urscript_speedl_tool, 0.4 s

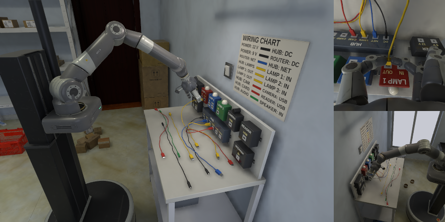R 207 493 1145, 50 86 8, -21 3 98, 8, tips 0 -18 158, 30 107 171, 0 13 161, -30 94 177. Camera 671, 0 45 89, 100 1 0

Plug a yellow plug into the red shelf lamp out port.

speedl(in_tool([-0.011, 0.000, 0.011, 0.00, 0.00, 0.00]), a=5)
rq_move(255)
set_thumb([0.000, 0.000, 0.000])
set_index([0.000, 0.000, 0.000])
set_middle([0.000, 0.000, 0.000])
set_ring([0.000, 0.000, 0.000])
